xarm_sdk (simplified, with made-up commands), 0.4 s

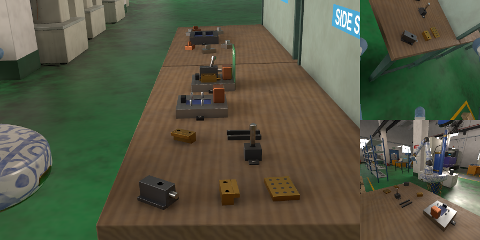R 256 -197 282, 64 58 -50, 73 -66 16, 142, tips 0 -82 147, 71 41 147, -71 41 147. Base. Camera 626 -722 449, -13 93 -35, 99 12 -5
arm.set_servo_cartesian([255.8, -196.9, 281.6, 161.9, -58.3, 63.4])
arm.set_gripper_position(850)
arm.move_thumb(0.0, -81.8, 146.7)
arm.move_index(70.7, 40.8, 146.7)
arm.move_middle(-70.7, 40.8, 146.7)
base.move(0.0, 0.0, 0.0)

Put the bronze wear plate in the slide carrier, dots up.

arm.set_servo_cartesian([327.6, -129.7, 290.6, 194.3, -56.4, 24.9])
